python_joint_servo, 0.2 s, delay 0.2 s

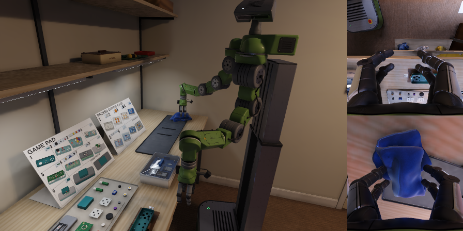R joints 53 37 12 37 147 104 -5, 417 -640 58, 0 0 -100, -17 99 0, 78, tips 18 -47 146, 18 47 146, -18 46 146, -18 -47 146. L joints 51 -19 60 64 49 -133 -102, 328 497 115, 0 0 -100, 18 98 0, 50, tips 18 33 147, 18 -33 147, -18 -33 147, -18 33 147. Torso joints 797. Base. Camera 328 1186 730, 9 -93 -35, -99 -11 3
right.servo_j([0.920, 0.643, 0.213, 0.654, 2.569, 1.821, -0.094])
right.gripper.move(0.078)
right.move_thumb(0.018, -0.047, 0.146)
right.move_index(0.018, 0.047, 0.146)
right.move_middle(-0.018, 0.046, 0.146)
right.move_ring(-0.018, -0.047, 0.146)
left.servo_j([0.882, -0.323, 1.041, 1.123, 0.859, -2.330, -1.774])
left.gripper.move(0.050)
left.move_thumb(0.018, 0.033, 0.147)
left.move_index(0.018, -0.033, 0.147)
left.move_middle(-0.018, -0.033, 0.147)
left.move_ring(-0.018, 0.033, 0.147)
torso.move(0.797)
base.move(0.000, 0.000, 0.000)

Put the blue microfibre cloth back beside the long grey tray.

right.servo_j([0.925, 0.546, 0.398, 0.745, 2.438, 2.076, -0.229])
right.gripper.move(0.075)
right.move_thumb(0.018, -0.045, 0.147)
right.move_index(0.018, 0.046, 0.147)
right.move_middle(-0.018, 0.045, 0.147)
right.move_ring(-0.018, -0.046, 0.146)
left.move_thumb(0.018, 0.033, 0.146)
left.move_index(0.018, -0.032, 0.146)
